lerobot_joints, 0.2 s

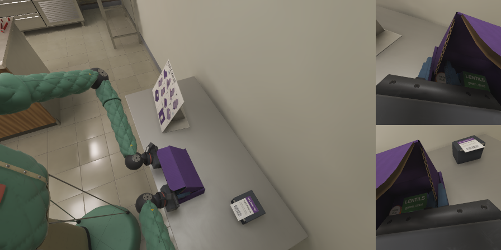R joints 61 40 -113 120 -18 -86 112, 644 -111 907, 91 -3 -41, -4 -100 -2, 2. L joints 52 43 -102 120 -23 -82 105, 648 111 905, 91 1 -41, 2 -100 2, 32. Torso joints 869. Base. Camera 529 -333 1814, 25 53 -81, 91 -41 2
{"right_j1.pos": 61.5, "right_j2.pos": 40.0, "right_j3.pos": -113.1, "right_j4.pos": 120.4, "right_j5.pos": -18.5, "right_j6.pos": -86.0, "right_j7.pos": 112.5, "right_grip.pos": 2, "left_j1.pos": 52.0, "left_j2.pos": 42.6, "left_j3.pos": -102.0, "left_j4.pos": 119.9, "left_j5.pos": -22.7, "left_j6.pos": -81.5, "left_j7.pos": 104.9, "left_grip.pos": 29, "t1.pos": 869.5, "forward.pos": 0.0, "left.pos": 0.0, "turn_left.pos": 0.0}

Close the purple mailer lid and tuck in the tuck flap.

{"right_j1.pos": 61.4, "right_j2.pos": 40.0, "right_j3.pos": -113.2, "right_j4.pos": 120.4, "right_j5.pos": -19.0, "right_j6.pos": -86.2, "right_j7.pos": 112.6, "right_grip.pos": 0, "left_j1.pos": 51.9, "left_j2.pos": 43.3, "left_j3.pos": -102.9, "left_j4.pos": 122.8, "left_j5.pos": -23.3, "left_j6.pos": -83.7, "left_j7.pos": 104.6, "left_grip.pos": 29, "t1.pos": 869.0, "forward.pos": 0.0, "left.pos": 0.1, "turn_left.pos": 0.0}
